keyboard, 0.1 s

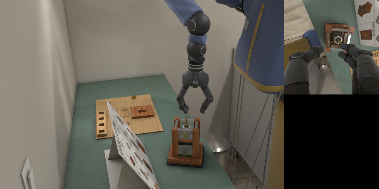R 187 606 1160, -2 100 0, -97 -2 22, 46, tips 0 -35 177, 15 33 178, -15 33 178. Base. Camera 850, -2 41 91, 100 6 0

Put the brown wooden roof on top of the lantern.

> a13 f5 w23 e3 z7
